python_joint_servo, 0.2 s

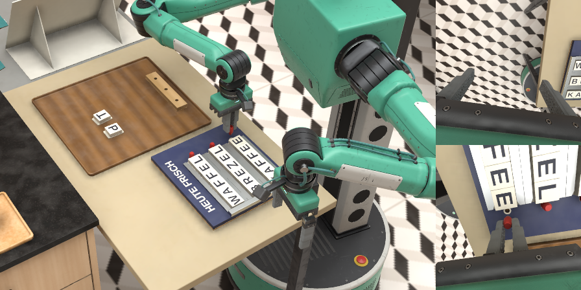R joints 75 15 -86 125 -102 97 7, 353 25 61, 0 1 -100, 98 20 0, 13. L joints 141 84 -123 107 100 -106 23, 453 530 252, -1 1 -100, 0 -100 -1, 110. Torso joints 582. Base. Camera 1032 1350 1421, -32 -65 -69, -91 40 4
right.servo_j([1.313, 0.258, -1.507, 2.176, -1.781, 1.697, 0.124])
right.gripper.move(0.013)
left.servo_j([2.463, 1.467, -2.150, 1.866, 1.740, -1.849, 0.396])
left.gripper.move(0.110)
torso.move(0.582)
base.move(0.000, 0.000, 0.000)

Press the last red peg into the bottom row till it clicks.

right.servo_j([1.310, 0.249, -1.512, 2.169, -1.788, 1.695, 0.125])
right.gripper.move(0.000)
left.servo_j([2.463, 1.467, -2.150, 1.865, 1.739, -1.849, 0.395])
